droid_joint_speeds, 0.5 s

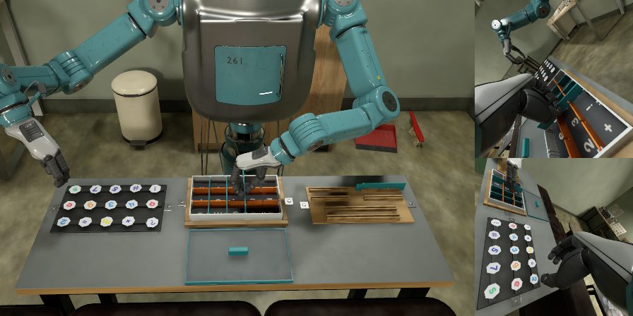R joints 45 53 -1 81 78 -93 -44, 520 -452 138, 0 0 -100, 71 71 0, 33, tips 15 23 125, 24 70 125, 7 70 125. L joints 58 20 -56 93 76 -66 -43, 480 -24 44, 10 -16 -98, 8 98 -15, 0, tips 16 -43 123, 20 -55 124, 4 -54 127. Torso joints 255. Base. Camera 1209 -75 784, -75 3 -66, 3 100 1

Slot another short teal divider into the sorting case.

[0.00, 0.00, 0.00, 0.00, 0.00, 0.00, 0.00, 0.66, 0.000, 0.000, 0.000, 0.000, 0.000, 0.000, 0.000, 0.000, 0.000, 0.00, -0.01, 0.01, -0.05, 0.05, -0.01, -0.03, 1.00, 0.000, 0.000, 0.000, 0.000, 0.000, 0.000, 0.000, 0.000, 0.000, 0.000, 0.000, 0.000, 0.000]
